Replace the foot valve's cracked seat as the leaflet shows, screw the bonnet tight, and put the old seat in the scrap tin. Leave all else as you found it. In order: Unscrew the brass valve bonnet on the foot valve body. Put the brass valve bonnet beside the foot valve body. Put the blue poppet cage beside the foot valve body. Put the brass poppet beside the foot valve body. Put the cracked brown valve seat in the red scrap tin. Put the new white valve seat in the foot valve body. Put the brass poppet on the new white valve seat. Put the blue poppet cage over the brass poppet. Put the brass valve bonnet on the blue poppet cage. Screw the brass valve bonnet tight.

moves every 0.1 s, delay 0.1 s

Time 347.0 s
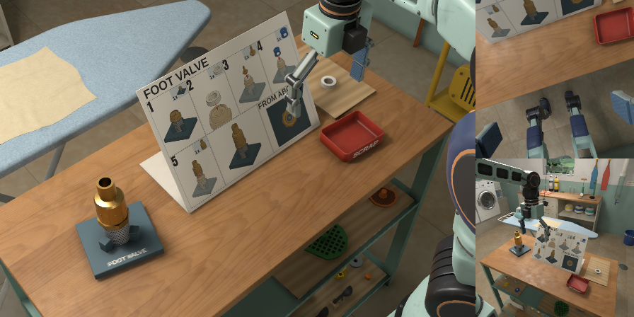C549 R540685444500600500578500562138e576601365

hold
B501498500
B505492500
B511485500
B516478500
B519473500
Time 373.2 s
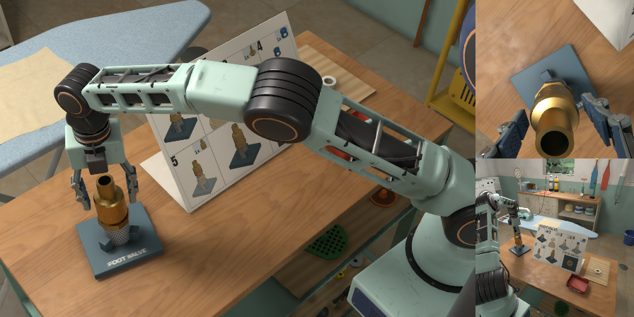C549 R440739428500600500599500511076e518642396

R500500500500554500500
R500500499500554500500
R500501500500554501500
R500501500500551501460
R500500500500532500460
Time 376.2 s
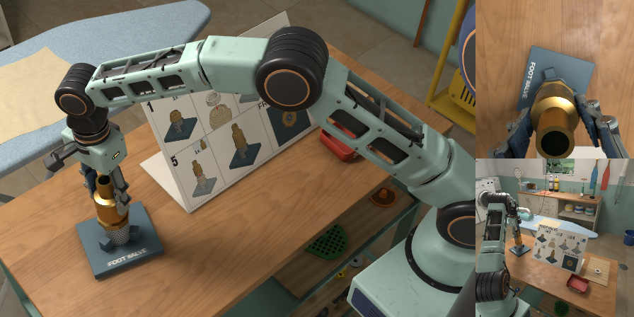C549 R440739428500600500411500545058e522640410

R501496501500469499500
R500493500500489500500
hold
hold
hold
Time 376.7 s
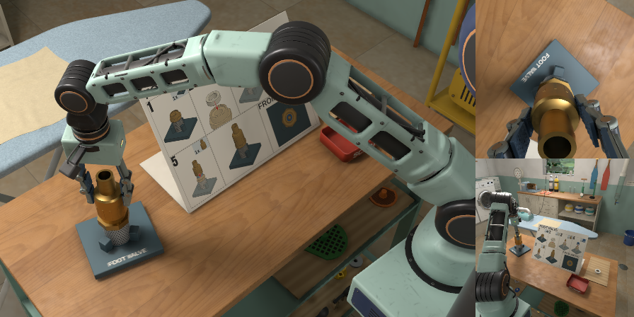C549 R440737428500600500400500508058e523640413

hold
R501492500
R501483500
R500470499
R503460499500503500500
R516461498500515500500
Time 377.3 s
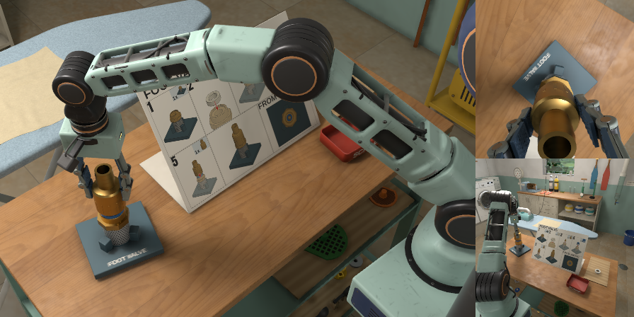C549 R440730428500600500400500508058e524638413

R530469496499529500500
R542486495499540500500
R548503495500546499500
R547517494500545499500
R542526494500541499500e518483485
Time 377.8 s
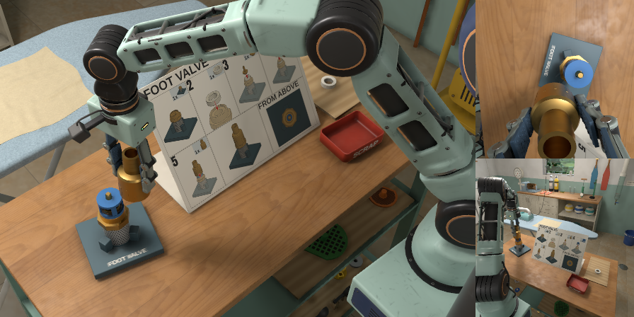C549 R460721426499600500427499568058e542618406

R536536496500535499500e508492488
R528542497500527499500e499499494
R520546498500519499500e490506499
R514549498500514500500e484512501
R508548499500509500500e481516503
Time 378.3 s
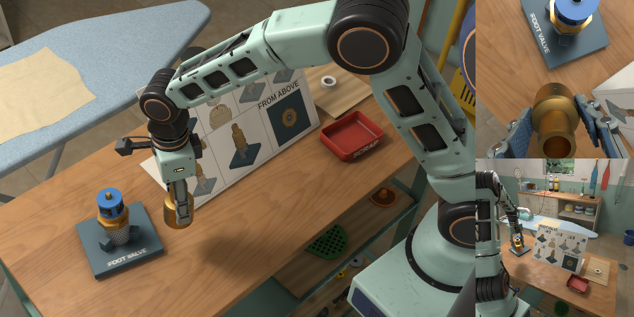C549 R476744424500600500472500596058e540619403

R505543499500505500500e480518504
R503534499
R501524499
R500515500
R500510500
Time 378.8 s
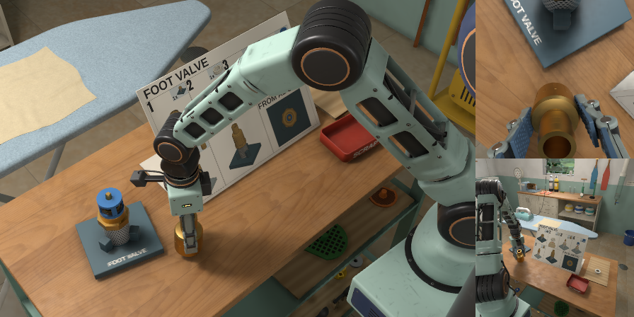C549 R478763423500600500479500598058e532626405

R501505500
hold
hold
R501502500500500500516
hold
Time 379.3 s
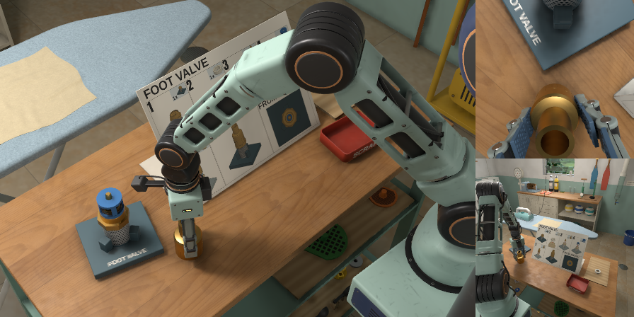C549 R478765423500600500479500598058e531627405

hold
hold
R500496500
R500491500
R500481500
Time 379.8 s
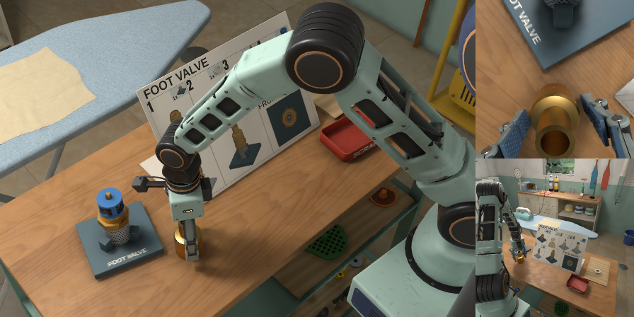C549 R478765423500600500479500598074e532627405

R500468500
R500457500
R500452500
R496450500500504499500
R489450501500509499500
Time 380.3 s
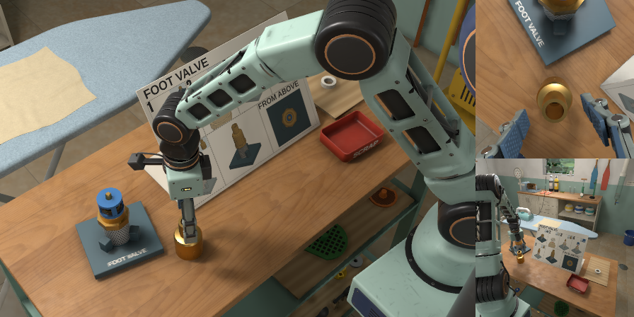C549 R478747424499600500479500598074e541618403

R478456502500517500494
R467464504500526500500
R458474505500533500500
R452485506499538500500
R450494506500540500500e461533496
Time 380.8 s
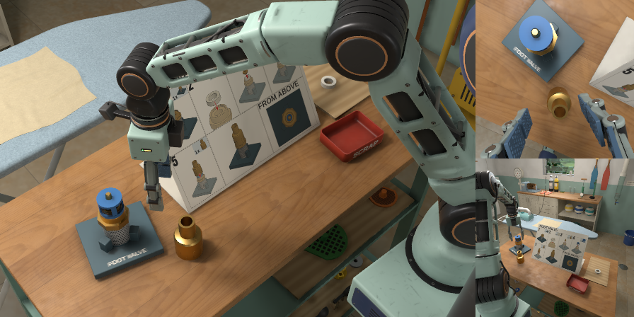C549 R464725425500600500517500598068e541618400

R449502506500540500500e459539496
R457511504500533501500
R473522503500521501500
R486528502500511501500
R494529501
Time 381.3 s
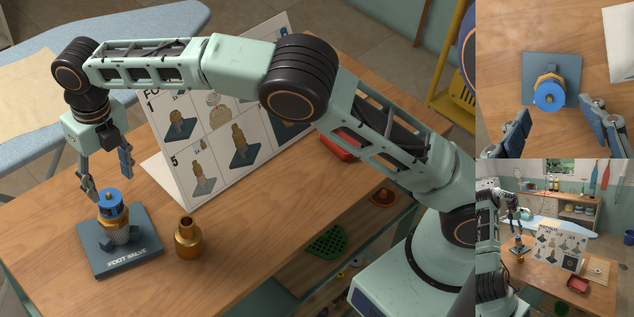C549 R442727428501600499572500570068e522637399

R498525500
R500519500
R500513500
hold
hold
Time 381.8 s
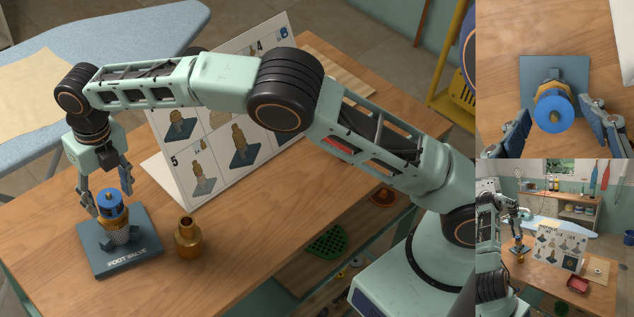C549 R440739428500600499574500567068e519641400

hold
hold
R500500500500500500460
R500500500500500500460
R500500500500500500460
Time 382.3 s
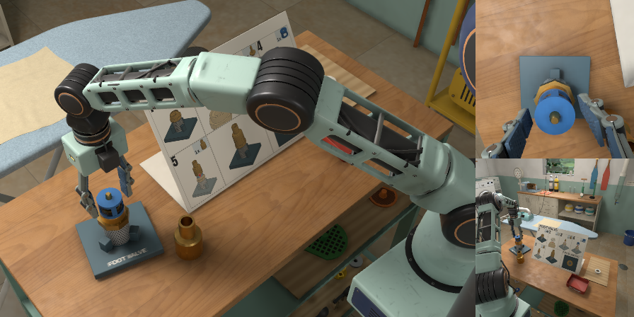C549 R440739428500600500574500567062e519641400

R500500500500500500460
R500500500500500500490
R500500500500500500490
R500499500500500500490
R500494500
R500486500
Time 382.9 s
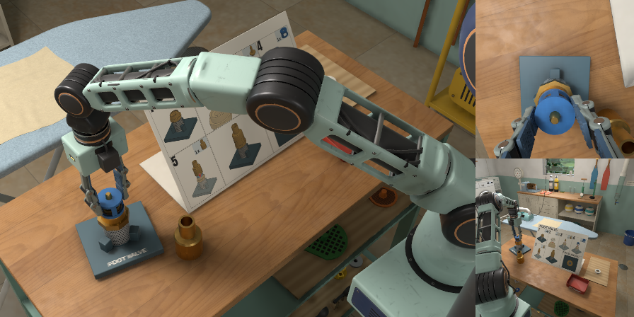C549 R440739428500600500574500567048e519641400

R500473500
R500464497
R500464485
R499473470
R497489458
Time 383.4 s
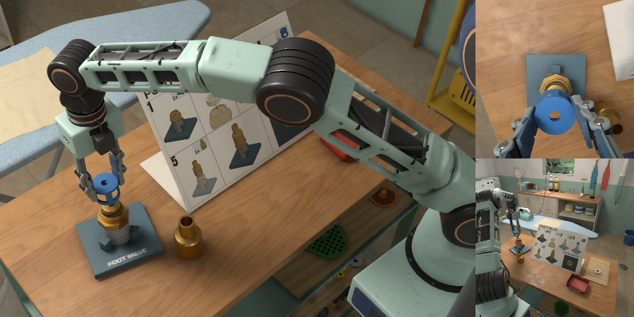C549 R440725426499600499574501567048e522636398

R497506453
R497519454
R497528459
R498537466
R498544473500500500500
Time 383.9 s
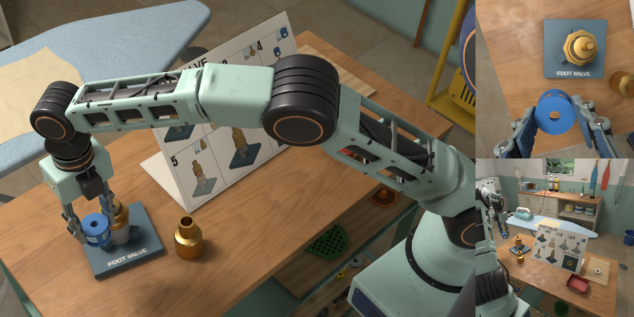C549 R439729402500600500574500567048e522635387

R498547481
R499549486
R499548492e489520492
R499545495
R499535498
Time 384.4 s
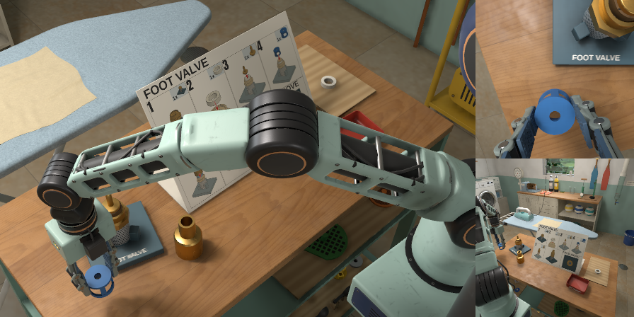C549 R438755392501600500574500567048e516645382

R500525500
R500516500
R500511500
R500506500
hold
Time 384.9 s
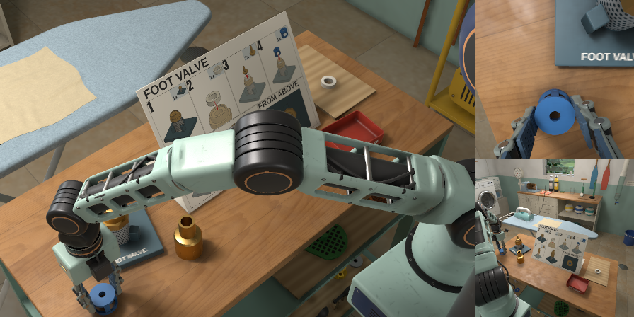C549 R438768391500600500574500567048e513652381

hold
R500501500500500500516
hold
hold
R501500500
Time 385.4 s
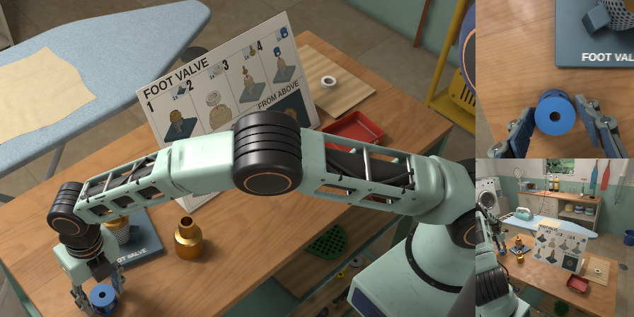C549 R438769391500600500574500567063e512652381

hold
R500500500
R500496500
R500490500
R500478500
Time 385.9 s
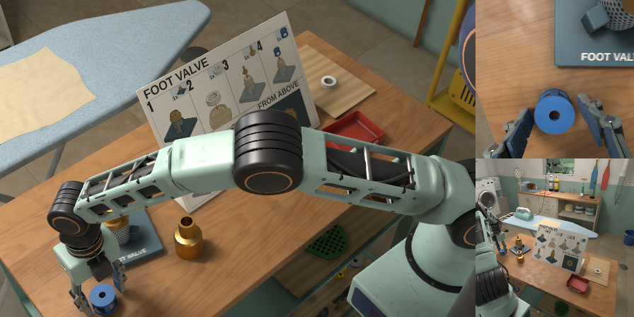C549 R438768391500600500574500567064e513652381

R500465501
R501454503
R501449506
R501448512500500500470
R501450520
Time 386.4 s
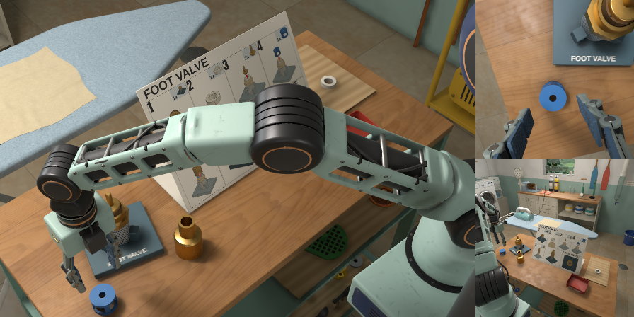C549 R438745393499600500574500567064e518642382

R502456528500500499500
R503463537
R503473545
R503483550
R502497549
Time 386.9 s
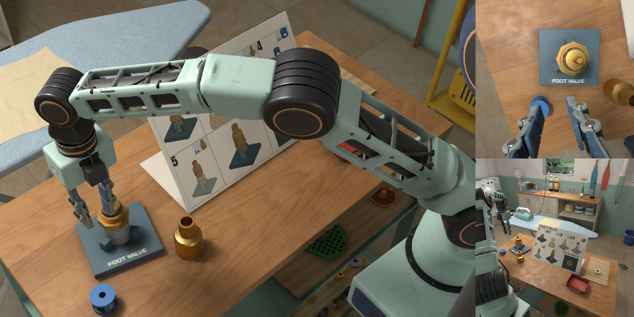C549 R439725413500600500574500567034e523634391

R502512542
R501523528
R500527512
R500526502
R500521500
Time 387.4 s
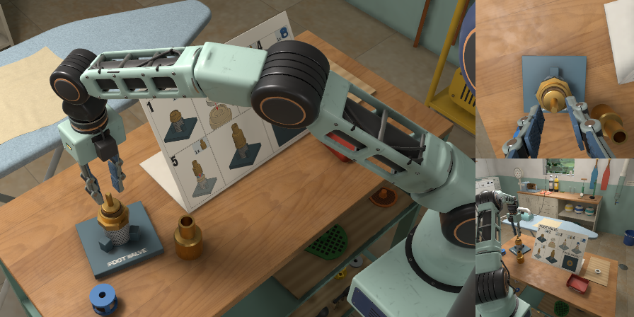C549 R440734428500600500574500567034e520639400

R500513500
R500505499
hold
hold
hold
